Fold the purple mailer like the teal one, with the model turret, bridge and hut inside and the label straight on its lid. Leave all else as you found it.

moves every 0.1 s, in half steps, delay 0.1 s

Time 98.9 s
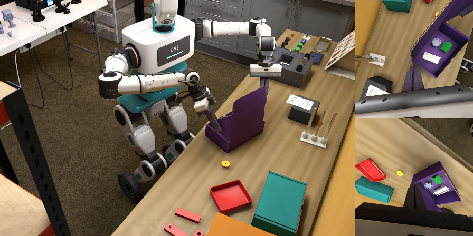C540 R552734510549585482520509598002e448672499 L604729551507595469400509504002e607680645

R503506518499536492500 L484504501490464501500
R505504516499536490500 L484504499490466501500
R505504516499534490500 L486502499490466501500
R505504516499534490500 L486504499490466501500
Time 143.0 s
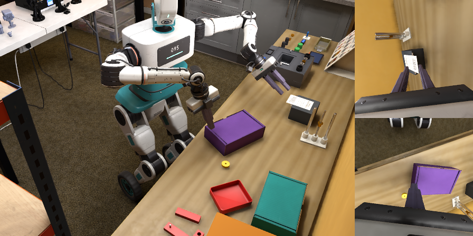C540 R544734515531595500581474553000e450662503 L640736585570557458451582530034e602691688

L511510493
L523520484
L529524482
L529522482
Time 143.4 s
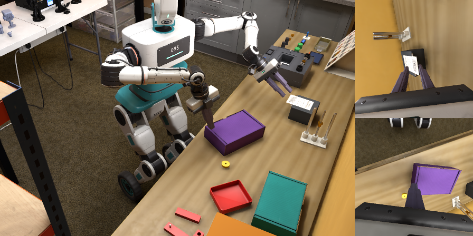C540 R544734515531595500581474553000e450662503 L643738583570557458451582530034e603692686

L527522484
L525520484
L521516488
L515510491
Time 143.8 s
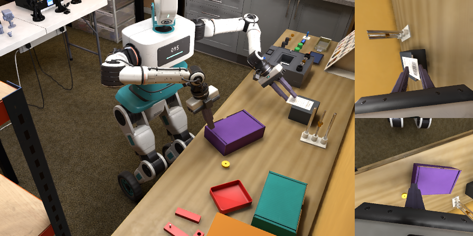C540 R544734515531595500581474553000e450662503 L650743579570557458451582530034e604693682

L508494495
L504478498500500500466
L502478500
L500490500
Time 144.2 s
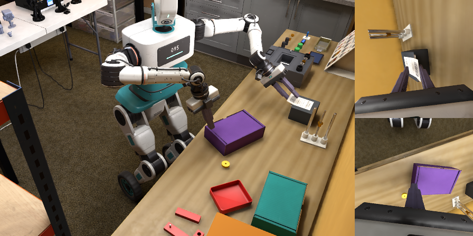C540 R544734515531595500581474553000e450662503 L651741578570558458451582530034e605693681

L498496500
L498496500
hold
hold
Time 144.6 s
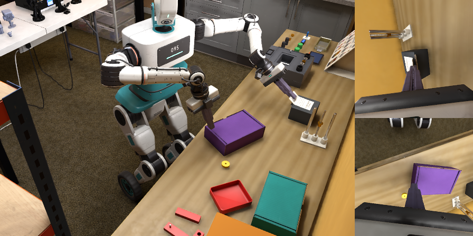C540 R544734515531595500581474553000e450662503 L650740578570558458451582530000e605692681

hold
hold
hold
hold
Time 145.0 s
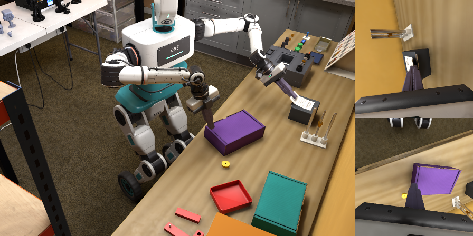C540 R544734515531595500581474553000e450662503 L651740578570557458451582530000e605692681

L500478500
L500454500500502500500e496482506
L498440498500512500500e492478521
L496436494500522500500e488482529
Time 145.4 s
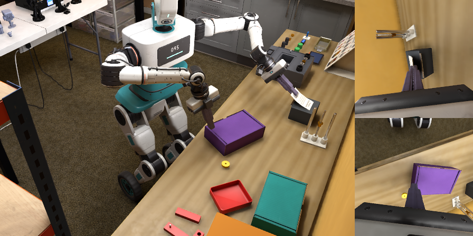C540 R544734515531595500581474553000e450662503 L650733578569557457452582531000e604691682

L487442489502530502500e486484531
L478450482504536502500e488486527
L466468473502536500500
L455482465502536500500
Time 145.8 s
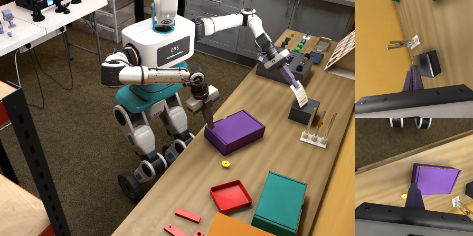C540 R544734515531595500581474553000e450662503 L647722575557559443460581543000e602687688

L447492462502538500500
L447496462502538500500
L447500462502536500500
L447502462502536500500
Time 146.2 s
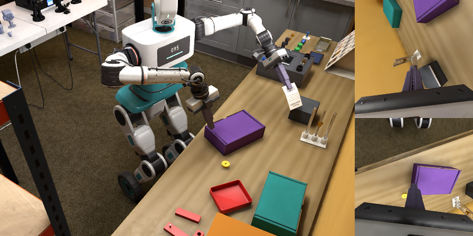C540 R544734515531595500581474553000e450662503 L636720567539560430473580554000e601687689

L447502464504536500500
L447500466504536500500
L445500464502538502500
L447500464502538502500
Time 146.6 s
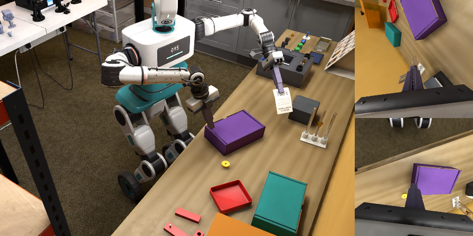C540 R544734515531595500581474553000e450662503 L624720559519562424489579561000e603686686

L447500466502536500500
L445500466502536500500e510492469
L445500468502538500500
L447500468502538500500
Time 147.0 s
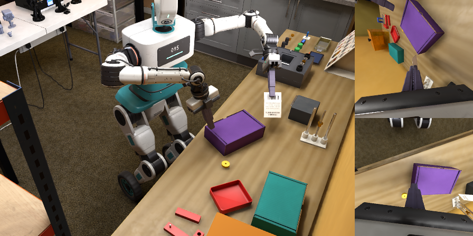C540 R544734515531595500581474553000e450662503 L610720551494563422509578562000e605685677

L445502468504536500500
L445500468502536500500
L445500470502536500500
L447500470502536500500
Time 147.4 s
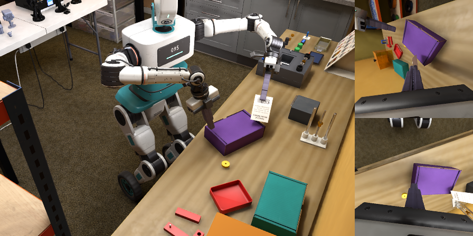C540 R544734515531595500581474553000e450662503 L600720545476564427523577560000e607686669

L447500470502536500500
L448502472504536500500
L448500472502536500500
L448500472502536500500
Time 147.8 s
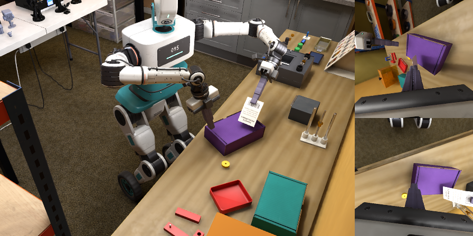C540 R544734515531595499581474553000e450662503 L588720539457566438539575553000e608687656

L450500472502536500500e492496422
L450502472502536500500e486492423
Re500498502 L452514474502532500500e482504427
L462530479502526500500e485516437
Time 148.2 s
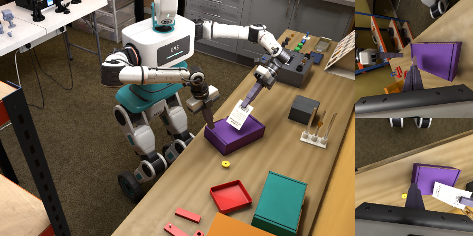C540 R544735515531595500581474553000e450662503 L577721533442567453552574541000e606687640

L492550497500516500500
L521570516
L534568521
L529554518
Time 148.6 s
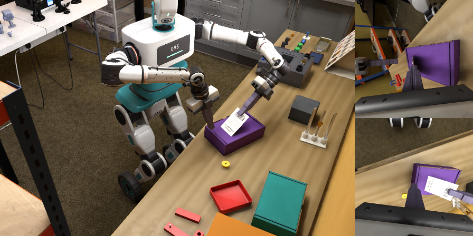C540 R544734515531595500581474553000e450661503 L578734533437567459556575536000e605694634

L519540513
L515528509502500500500
L508514505
hold
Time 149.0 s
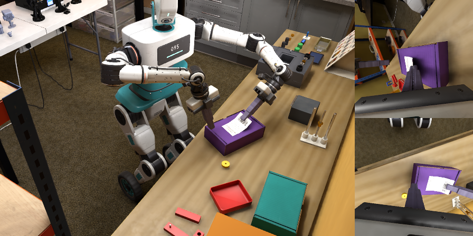C540 R544734515531595500581474553000e450661503 L581740535437567460556574536000e605697636

hold
hold
R531506512 L500500500
R562510523
R575512530
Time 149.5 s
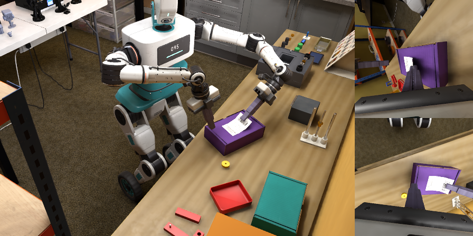C540 R549735517531595500581474553000e457661504 L581741535438567460556574537000e605697636

R573510530
R570512529e572500524
R566518527
R550530520
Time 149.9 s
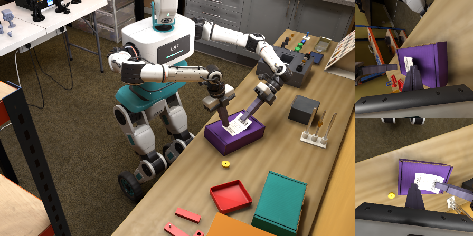C540 R563737522530595500581474552000e470661507 L581741535438567460556574537000e605697636

R527540512
R510540503
R502530502 L500500500500500500515
R500516500
